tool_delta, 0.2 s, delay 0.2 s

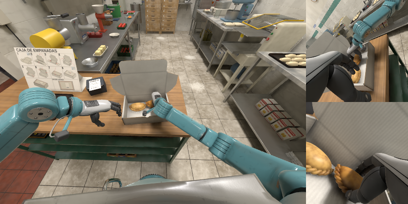R 13 514 433, -3 94 33, -10 -33 94, 41, tips 14 18 124, 21 75 125, 4 74 126. L -184 384 233, 8 99 7, -76 11 -64, 62, tips 15 -8 124, 21 -86 125, 4 -86 125. Base. Camera 557, 0 76 65, 100 0 0

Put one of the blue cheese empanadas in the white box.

R500495515500500500485t500509499i500495499m500496499 L499500501499501500501t500500500i500500500m500500500 B500500500
